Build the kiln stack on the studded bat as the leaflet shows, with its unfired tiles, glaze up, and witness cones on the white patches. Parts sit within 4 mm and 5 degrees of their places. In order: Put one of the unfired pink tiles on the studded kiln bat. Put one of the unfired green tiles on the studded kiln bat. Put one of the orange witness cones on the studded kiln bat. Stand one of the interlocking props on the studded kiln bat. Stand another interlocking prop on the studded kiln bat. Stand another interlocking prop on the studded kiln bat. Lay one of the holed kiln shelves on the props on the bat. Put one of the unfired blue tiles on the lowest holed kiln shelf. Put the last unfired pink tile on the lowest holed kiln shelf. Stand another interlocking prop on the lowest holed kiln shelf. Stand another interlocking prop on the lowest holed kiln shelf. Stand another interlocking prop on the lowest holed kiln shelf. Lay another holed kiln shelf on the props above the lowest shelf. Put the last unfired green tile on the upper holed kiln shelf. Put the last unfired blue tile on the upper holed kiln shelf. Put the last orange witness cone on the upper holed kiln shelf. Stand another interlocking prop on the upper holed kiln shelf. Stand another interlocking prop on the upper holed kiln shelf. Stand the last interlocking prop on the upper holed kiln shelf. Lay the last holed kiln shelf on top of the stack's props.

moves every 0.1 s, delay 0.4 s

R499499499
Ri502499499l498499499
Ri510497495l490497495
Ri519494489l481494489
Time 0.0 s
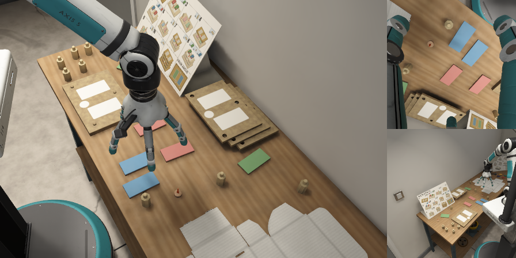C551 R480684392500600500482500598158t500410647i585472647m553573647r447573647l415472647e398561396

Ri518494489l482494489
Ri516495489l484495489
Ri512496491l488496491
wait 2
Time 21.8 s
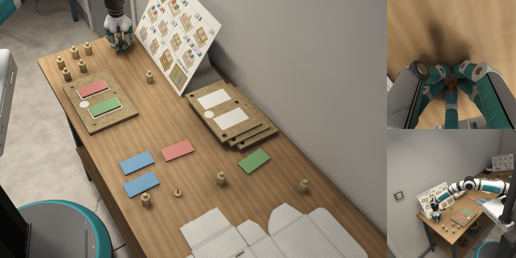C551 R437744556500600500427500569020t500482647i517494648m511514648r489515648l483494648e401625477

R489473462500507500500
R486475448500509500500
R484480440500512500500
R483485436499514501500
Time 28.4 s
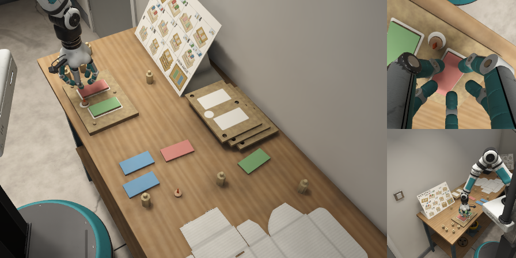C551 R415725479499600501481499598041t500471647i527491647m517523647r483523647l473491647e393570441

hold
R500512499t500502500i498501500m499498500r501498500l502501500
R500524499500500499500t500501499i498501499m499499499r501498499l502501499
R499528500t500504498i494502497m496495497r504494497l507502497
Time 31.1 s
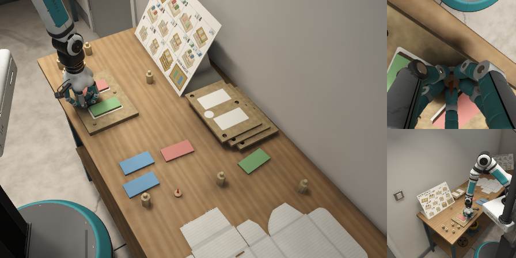C551 R416740473500600500477500597021t500482646i518494646m511515646r489515646l482495646e400579449

Rt500494501i506498501m504505501r496505501
Rl496498501
Rt500498501i502500501m501501501r499501501l499500501
Rt500504499i495502498m497496498r503496498l505502498
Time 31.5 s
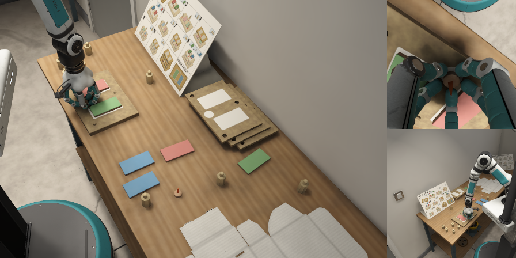C551 R416740473500600500477500597031t500476646i522493646m514519646r486519646l477493646e400579449

Rr504495498
Rt500505499i494502498m496495498r504495498l506502498
R500500500t500503499
Ri497501499m498497499r502498499l503501499
Rt500497502i505498503m503504503r497504503l495498503
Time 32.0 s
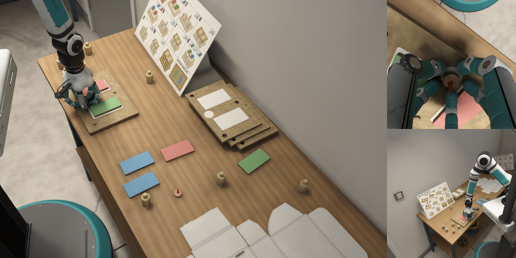C551 R416740473500600500477500597032t500476646i523493645m514519645r486519645l478493645e400579449

Ri505498503m503504503l495498503
Rt500496502
R499500498t500496502
Rm502502501r498503501
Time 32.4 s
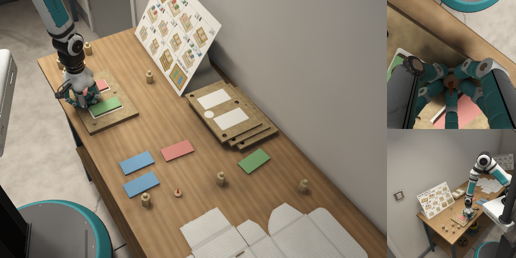C551 R416740473500600500477501597023t500479644i518494644m511515644r489515644l482494644e400579449

R500499499m502502501l498499501
Ri502500501m502502501r498502501l498499501
Rt500498501i501500500m501501500l499500500
Rr500499500
Rm499500500
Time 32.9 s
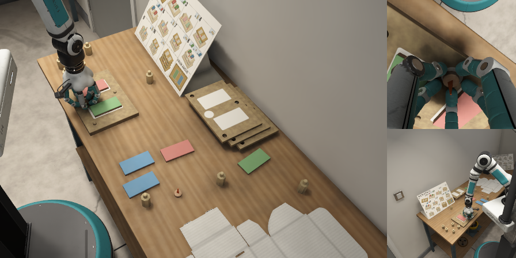C551 R416740473500600500477500597031t500476646i522493646m514519646r487519646l478493646e400579449

hold
R499500499
Ri499500500
R499495499
R499485499t500499500
R498475504500502500500t500498499i503499500m502502500r498503500l498499500
R496469514500505500500t500497499i505499500m503504500r497504500l496499500
R493470529500509500500
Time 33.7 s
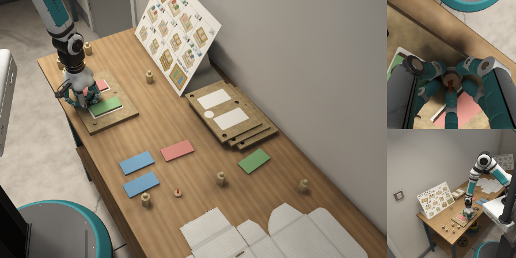C551 R416739473500600500477501597033t500475647i523492646m514520647r486519647l477492647e399579448

R490475545500513500500i503499500l497499500
R487482556501516500500m501501500
R486488561501518500500
R486493560500518501500
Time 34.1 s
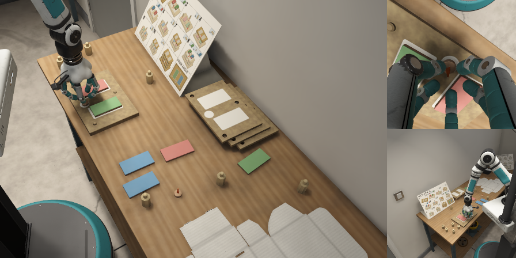C551 R415729477500600500482500598038t500472647i526492646m515522647r484522647l475492647e393572443

R487498558500516501500
R489504548501513500500
R492510532501509500500
R496511516501505500500
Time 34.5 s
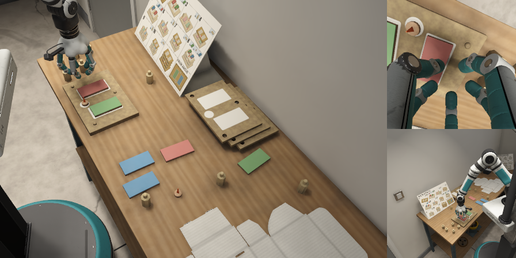C551 R410722501501600500506500600041t500471647i528491646m517523647r483523647l473491647e387575451

R498506505
hold
hold
R500499499
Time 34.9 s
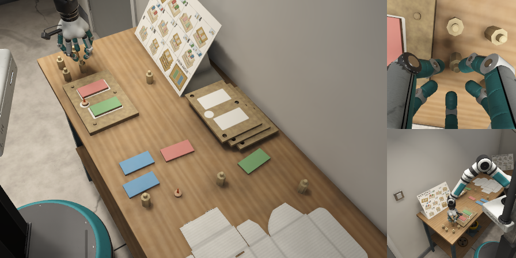C551 R405725519500600499523501597041t500471647i528491646m517524647r483523647l472491647e386583460

hold
hold
R500499499
hold
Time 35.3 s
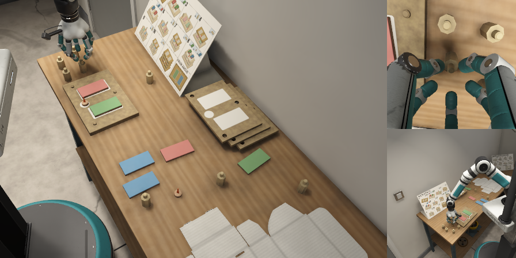C551 R405726520500600500524500597041t500471647i528491646m517523647r483523647l472491647e386583460

hold
R500511499t500501500i499500500m499499500r501499500l501500500
R500522498i498501499m499498499r502498499l502501499
R500527498t500505498i493502497m496494497r505494497l507502497
R500523499t500502500i498501500m499498500r502498500l503501500
R500518498t500505500i496501501m497496501r503497501l504501501
R499513498t500507501i495502502m497495502r503495502l505502502
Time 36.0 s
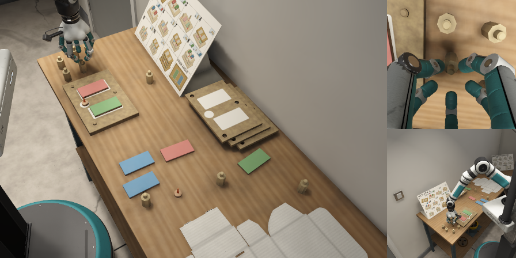C551 R405731520500600500524500597040t500472646i527491646m516523647r484522647l473491646e387586462

R499507499t500510501i491503501m494492501r505492501l509503501
Rt500506500i494502499m496495499r502497499l506502499
Rt500503497i494502496m496494496r504494496l506502496
R500499499t500507494i489503493m493490492r508490492l511503493
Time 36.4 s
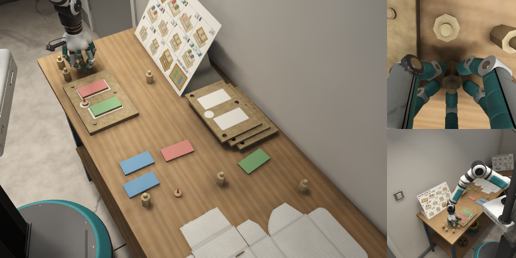C551 R406739520500600500524500597029t500478646i522493647m513519647r487518647l478493647e388591466

R500497499t500506495i491503494m494491493r507491494l509503494
R500489497500499500500m495492495r506493495l508503496
R502479491500497500500t500506497i492503496
R508473475500494500500
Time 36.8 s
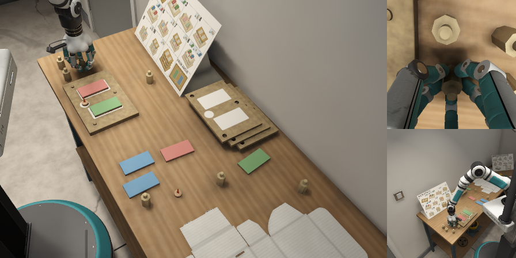C551 R406740520500600500524500597022t500480646i519494646m511516647r489515646l482494646e388592467

R513471457500491500500
R517475444500488500500
R519480439500486500500
R520484436500485500500t500508496i490503494m493490494r507492494l510504494
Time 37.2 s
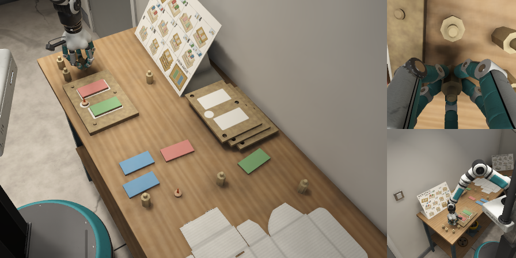C551 R407733516500600500519500598022t500481646i519494646m511515646r489515646l482494646e388585461

R521486436500485500500t500509495i488504493m493489493r508490493l511504493
R521489436499484500500i487504493r509490493l512504493
R520491435499485500500m492488493
R520494436499486500500i488504494l511504494
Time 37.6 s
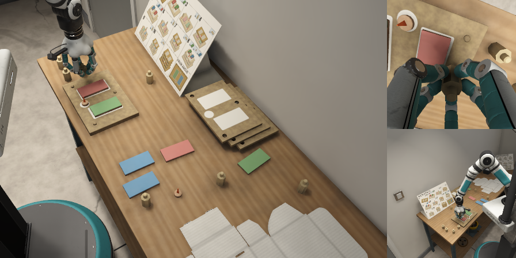C551 R415724491500600501500499600022t500481646i519494646m511515646r489515646l482494646e391573445

R519498440499488500500
R514504455499491499500
R508509471500495499500
R504507487
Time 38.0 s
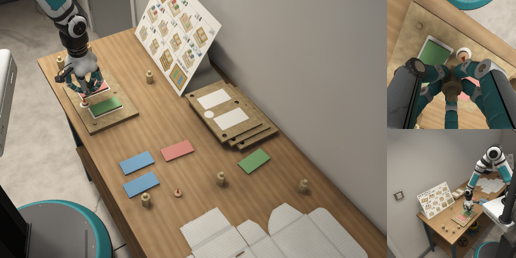C551 R424720464499600501478499597022t500481645i519494645m511515646r489515646l483494645e395566430

R502503496499499500500t500506497i492502496m495492495r506494496l507502497
R500499499
R499499499
R499501499
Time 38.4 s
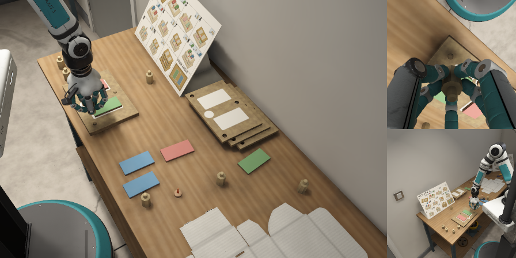C551 R429723451499600501469499595022t500481645i519494646m511515646r489515646l483494645e399566425

R499511499500499499500
R498520499
R498523498500499500500
R498521498500499500500
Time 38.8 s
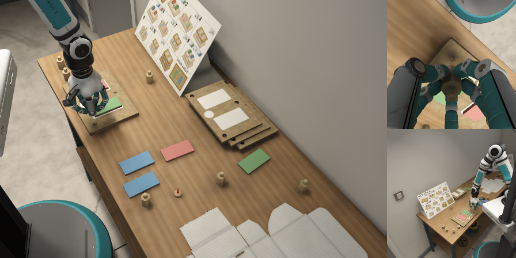C551 R429723450499600500469500595022t500481645i519494646m512515646r489515646l482494646e400566426

R498515498
R498508499
R499505499
R499504499
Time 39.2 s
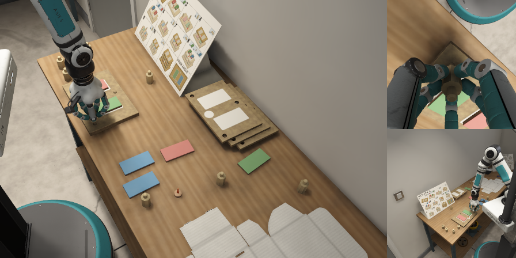C551 R428732450500600500467500594022t500481645i519494646m512515646r489515646l482494646e406572432

R499503498
hold
hold
R499500499t500506498i493503497m495493496r505494497l506502497
